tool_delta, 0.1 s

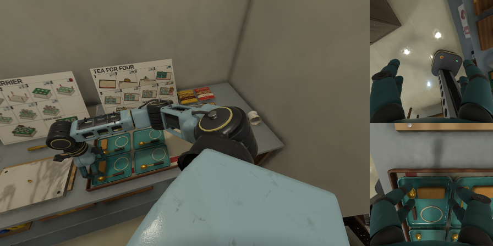R -369 556 243, 0 100 0, -29 0 96, 67, tips 18 -42 131, 19 41 131, -19 42 131, -19 -42 131. L -400 368 -265, 0 100 0, 18 0 98, 112, tips 19 66 131, 19 -66 131, -19 -66 131, -19 66 131. Base. Head -67 49. Camera 1399, 0 75 66, 100 0 0

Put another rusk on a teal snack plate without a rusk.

R474511462500500501504t500498500i500501500m500502500r500499500 L500500500500500500500 B500500500
